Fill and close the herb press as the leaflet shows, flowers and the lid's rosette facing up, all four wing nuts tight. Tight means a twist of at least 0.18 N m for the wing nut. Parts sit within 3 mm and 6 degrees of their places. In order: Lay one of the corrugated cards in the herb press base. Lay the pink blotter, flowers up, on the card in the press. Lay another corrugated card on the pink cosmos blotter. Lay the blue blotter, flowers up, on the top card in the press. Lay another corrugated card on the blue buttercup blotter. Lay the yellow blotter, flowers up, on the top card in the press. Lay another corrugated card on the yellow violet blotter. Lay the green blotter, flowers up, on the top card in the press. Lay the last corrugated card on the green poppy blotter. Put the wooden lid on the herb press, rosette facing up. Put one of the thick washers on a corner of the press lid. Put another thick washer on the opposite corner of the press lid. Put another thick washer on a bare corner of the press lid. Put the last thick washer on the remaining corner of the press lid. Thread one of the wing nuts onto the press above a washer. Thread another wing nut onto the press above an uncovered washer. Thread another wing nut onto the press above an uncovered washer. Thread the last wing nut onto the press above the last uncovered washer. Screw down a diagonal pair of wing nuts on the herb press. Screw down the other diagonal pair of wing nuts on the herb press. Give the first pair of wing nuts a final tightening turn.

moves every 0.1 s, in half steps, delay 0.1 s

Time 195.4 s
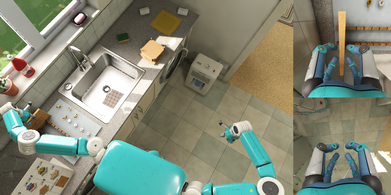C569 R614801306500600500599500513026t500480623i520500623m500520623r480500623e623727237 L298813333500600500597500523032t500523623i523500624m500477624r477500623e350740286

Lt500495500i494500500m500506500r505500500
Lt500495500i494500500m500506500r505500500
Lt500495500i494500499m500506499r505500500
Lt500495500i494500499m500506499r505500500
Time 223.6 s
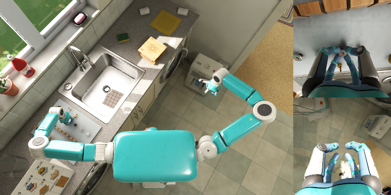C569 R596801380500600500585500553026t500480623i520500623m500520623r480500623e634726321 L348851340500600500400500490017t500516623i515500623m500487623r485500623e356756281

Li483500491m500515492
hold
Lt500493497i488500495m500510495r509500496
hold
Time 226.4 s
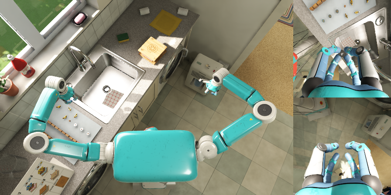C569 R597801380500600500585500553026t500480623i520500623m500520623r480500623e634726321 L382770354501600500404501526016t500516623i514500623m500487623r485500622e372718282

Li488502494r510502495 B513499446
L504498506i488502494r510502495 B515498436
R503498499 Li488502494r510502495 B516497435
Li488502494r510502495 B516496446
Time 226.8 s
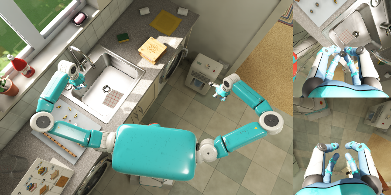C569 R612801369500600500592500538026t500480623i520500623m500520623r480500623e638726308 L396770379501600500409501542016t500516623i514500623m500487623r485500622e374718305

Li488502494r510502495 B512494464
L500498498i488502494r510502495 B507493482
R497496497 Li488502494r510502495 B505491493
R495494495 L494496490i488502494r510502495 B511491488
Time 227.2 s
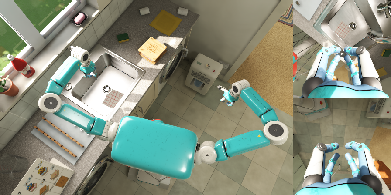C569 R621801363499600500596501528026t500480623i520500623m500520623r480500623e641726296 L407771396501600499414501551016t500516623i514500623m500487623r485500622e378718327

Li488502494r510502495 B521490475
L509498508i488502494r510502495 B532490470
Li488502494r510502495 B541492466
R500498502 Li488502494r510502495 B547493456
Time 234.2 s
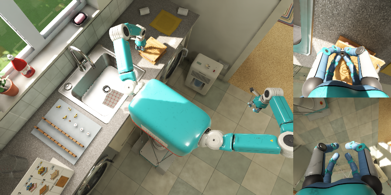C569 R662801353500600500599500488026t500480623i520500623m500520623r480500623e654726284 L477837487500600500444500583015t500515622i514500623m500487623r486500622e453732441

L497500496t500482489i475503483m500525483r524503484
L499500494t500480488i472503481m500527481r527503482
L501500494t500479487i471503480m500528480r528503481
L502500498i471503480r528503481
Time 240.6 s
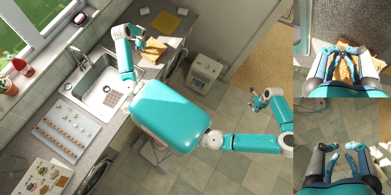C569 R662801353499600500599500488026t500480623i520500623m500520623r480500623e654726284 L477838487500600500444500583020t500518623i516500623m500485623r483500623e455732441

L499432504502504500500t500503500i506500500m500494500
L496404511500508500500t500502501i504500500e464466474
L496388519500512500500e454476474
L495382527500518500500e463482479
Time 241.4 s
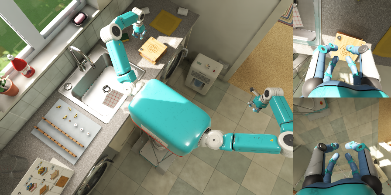C569 R662801353499600500599501488026t500480623i520500623m500520623r480500623e654726284 L476799491500600500460500592030t500522623i522500623m500478623r478500623e442721431

L490404429500520500500
L491414426500520500500
L495430436500516502500
L497450454498510502500
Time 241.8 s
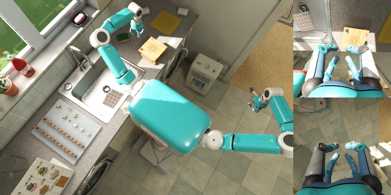C569 R662801353499600500599501488026t500480623i520500623m500520623r480500623e654726284 L475778477501600501476500597030t500522623i522500623m500478623r478500623e427720422

L497472474498506500500
L498490490
hold
hold
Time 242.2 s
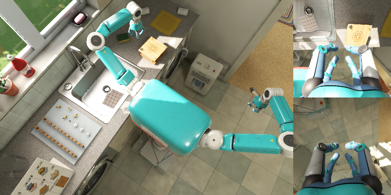C569 R662801353499600500599500488026t500480623i520500623m500520623r480500623e654726284 L474771471501600500481500598030t500522623i522500623m500478623r478500623e422723420

hold
B497500504
B489500513
B478500525
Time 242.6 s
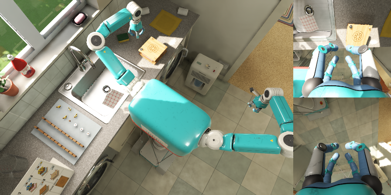C569 R662801353499600500599501488026t500480623i520500623m500520623r480500623e654726284 L474772470500600500481500598030t500522623i522500623m500478623r478500623e422723419

R493494493 L492494489 B468500536
L492494489 B459500548
L495496495 B452500560
R500498500 B445501571
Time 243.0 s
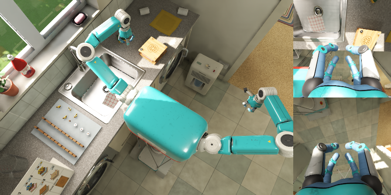C569 R652801354500600500600500497026t500480623i520500623m500520623r480500623e650726284 L455771454501600500473500596030t500522623i522500623m500478623r478500623e408723398

R500498502 L498498500 B439500582
B435500592
R498498498 L498496494 B433501598
L500498498 B433500604
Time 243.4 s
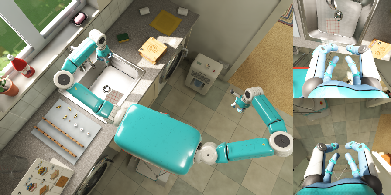C569 R634801353500600500599500514026t500480623i520500623m500520623r480500623e644726284 L422771418501600500457500590030t500522623i522500623m500478623r478500623e385723355

R500498500500498500500 B435500605
L500498500 B438500603
B442501598
B449502590
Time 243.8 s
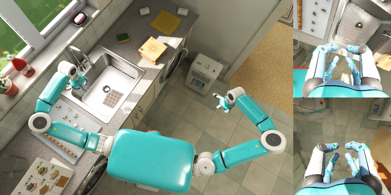C569 R613801352500600500594500533026t500480623i520500623m500520623r480500623e636726287 L393772375501600500440500580030t500522623i522500623m500478623r478500623e367724300

B456502583
L500500504 B465502573
L503498503 B474502560
R504500502 L504498506 B484503548
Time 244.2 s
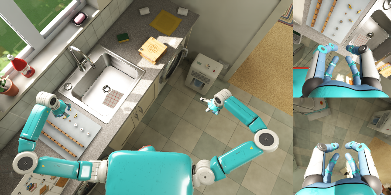C569 R594800348500600500587500550026t500480623i520500623m500520623r480500623e629726288 L373771330501600501427500568030t500522623i522500623m500478623r478500623e361724259

R502500501500502500500 L502498505
R501500503
R502500504 L501500507
L504496500
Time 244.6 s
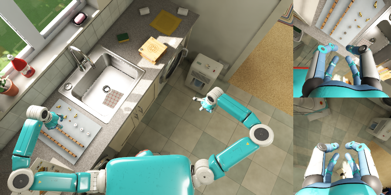C569 R585801352500600500583500556026t500480623i520500623m500520623r480500623e625726294 L366772317501600500421500562030t500522623i522500623m500478623r478500623e361723244

hold
hold
R499498502
hold
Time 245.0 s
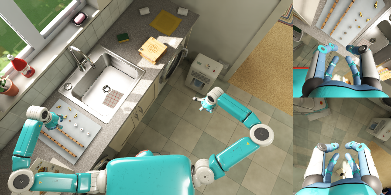C569 R585801351500600500583500556026t500480623i520500623m500520623r480500623e625726295 L367771316500600500421500561030t500522623i522500623m500478623r478500623e362722244

hold
hold
B500500500
L498498499
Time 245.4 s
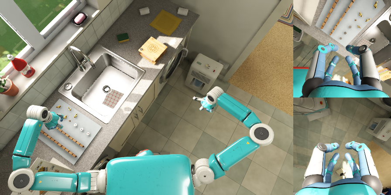C569 R585801352500600500583500556026t500480623i520500623m500520623r480500623e625726295 L367771316500600500421500561030t500522623i522500623m500478623r478500623e362722244

L498494496
L494492494502498501500
L489490491501496503500e499500490
L486490488499494502500e502496489
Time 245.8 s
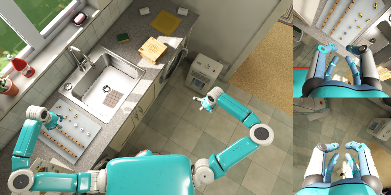C569 R585801352500600500583500556026t500480623i520500623m500520623r480500623e625726294 L366771316500600501421500561030t500522623i522500623m500478623r478500623e361723243

L486486485502494501500e501500487
L484486484502494501500e497506485
L482486483501492503500e495506485
L481486482499492502500e495506485
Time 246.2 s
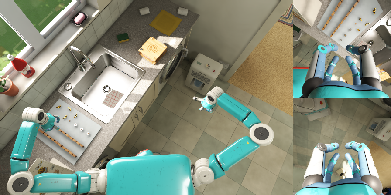C569 R585801352500600500583500556026t500480623i520500623m500520623r480500623e625727295 L363769313499600502418498558030t500522623i522500623m500478623r478500623e361723240

L482486480500492500500e496508484
L482488480500492500500e494512483
L482488480502492501500e493514484
L483490481500492500500e494514487
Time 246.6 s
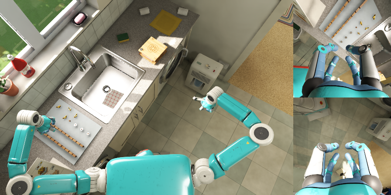C569 R585801352500600500583500556026t500480623i520500623m500520623r480500623e625726295 L359766309498600501415498552030t500522623i522500623m500478623r478500623e360725237

L485492482500494500500e493514489
L487494483498494499500e492514491
L490494485499494497500e493514492
L492496486e494514494
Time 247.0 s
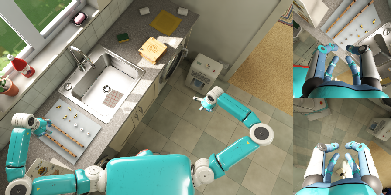C569 R585801352500600500583500556026t500480623i520500623m500520623r480500623e625726295 L356765306499600501412498548030t500522623i522500623m500478623r478500623e358728234

L493496489498498499500e495512497
L496496491498496499500e495510501
L496496491e495510497
L497496494e497508498
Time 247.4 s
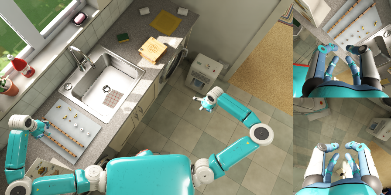C569 R585801352500600500583500556026t500480623i520500623m500520623r480500623e625726295 L354764304500600501411500545030t500522623i522500623m500478623r478500623e357731234

L499496495e497506501
L500498496498498499500e497506501
hold
hold
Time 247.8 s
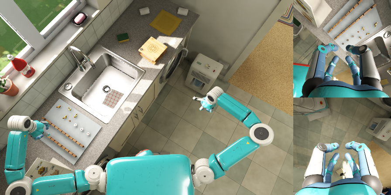C569 R585801352500600500583500556026t500480623i520500623m500520623r480500623e625726295 L354764303500600500410500545030t500522623i522500623m500478623r478500623e356732233

L500500500
L500518507500502500500
L503540515500504500500
L506570529500506500500
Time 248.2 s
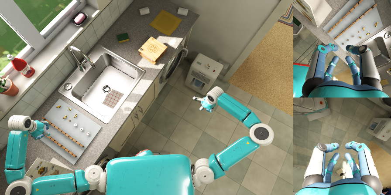C569 R585801352500600500583500556026t500480623i520500623m500520623r480500623e625726295 L354766303500600500411500545030t500522623i522500623m500478623r478500623e356733234

L509596540500508500500
L511610545502510501500
L511614545502510501500
L511614545500510500500
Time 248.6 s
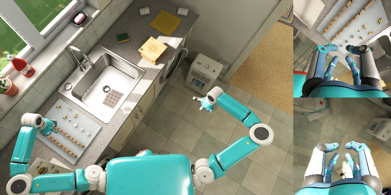C569 R585801352500600500583500556026t500480623i520500623m500520623r480500623e625726295 L355786311500600500413500550030t500522623i522500623m500478623r478500623e355735239

L511614545501510498500
L511614545503510499500
L511612545502510501500
L511610545502510501500
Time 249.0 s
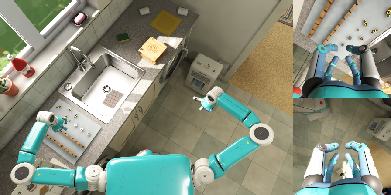C569 R585801352500600500583500556026t500480623i520500623m500520623r480500623e625726295 L358811321501600500417501556030t500522623i522500623m500478623r478500623e352743250

L510602543500508500500e500552560
L508582530500506500500
L506552522502506501500
L502526508
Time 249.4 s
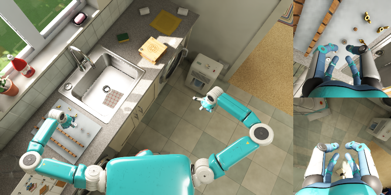C569 R585801352500600500583500556026t500480623i520500623m500520623r480500623e625726294 L360833330501600500421501562030t500522623i522500623m500478623r478500623e351755262

L502504501
hold
hold
hold
